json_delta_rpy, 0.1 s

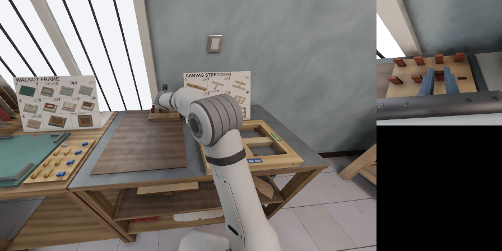R 697 430 74, 79 22 -57, 27 -96 0, 18. Base. Camera 10 166 461, 79 15 -60, 18 -98 0

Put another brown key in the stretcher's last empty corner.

{"arm": {"position": {"x": 0.0, "y": 0.0, "z": 12.6}}}
